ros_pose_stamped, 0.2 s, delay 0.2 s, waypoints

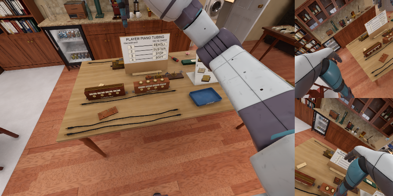R 803 9 1340, 0 0 -100, 100 0 0, 119, tips 21 -14 152, 30 130 154, 6 130 155. L 399 613 1372, 0 0 -100, -100 0 0, 85, tips 21 14 152, 22 -129 153, 8 -54 95. Base. Head -8 50. Camera 152 -11 1502, 64 -9 -77, -14 -99 0
right_pose: {position: {x: 0.8035, y: 0.0087, z: 1.3402}, orientation: {x: -0.707, y: -0.707, z: 0.001, w: 0.001}}
right_gripper: {position: 0.1190}
right_thumb: {thumb_x: 0.0213, thumb_y: -0.0136, thumb_z: 0.1519}
right_index: {index_x: 0.0300, index_y: 0.1296, index_z: 0.1536}
right_middle: {middle_x: 0.0057, middle_y: 0.1303, middle_z: 0.1545}
left_pose: {position: {x: 0.3994, y: 0.6131, z: 1.3722}, orientation: {x: 0.707, y: -0.707, z: 0.000, w: 0.002}}
left_gripper: {position: 0.0850}
left_thumb: {thumb_x: 0.0214, thumb_y: 0.0139, thumb_z: 0.1518}
left_index: {index_x: 0.0217, index_y: -0.1293, index_z: 0.1525}
left_middle: {middle_x: 0.0084, middle_y: -0.0538, middle_z: 0.0950}
base: {forward: 0.0000, left: 0.0000, turn_left: 0.000}
head: {pan: -0.138, tilt: 0.873}

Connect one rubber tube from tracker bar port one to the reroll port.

right_pose: {position: {x: 0.8038, y: 0.0088, z: 1.3408}, orientation: {x: -0.707, y: -0.707, z: 0.000, w: 0.000}}
right_gripper: {position: 0.0920}
right_index: {index_x: 0.0225, index_y: 0.1296, index_z: 0.1526}
right_middle: {middle_x: 0.0068, middle_y: 0.0604, middle_z: 0.1186}
left_pose: {position: {x: 0.3986, y: 0.6126, z: 1.3725}, orientation: {x: 0.708, y: -0.707, z: 0.000, w: 0.000}}
left_gripper: {position: 0.0848}
left_thumb: {thumb_x: 0.0214, thumb_y: 0.0136, thumb_z: 0.1519}
left_index: {index_x: 0.0225, index_y: -0.1296, index_z: 0.1526}
left_middle: {middle_x: 0.0089, middle_y: -0.0548, middle_z: 0.0930}
base: {forward: 0.0001, left: -0.0002, turn_left: 0.000}
head: {pan: -0.130, tilt: 0.873}
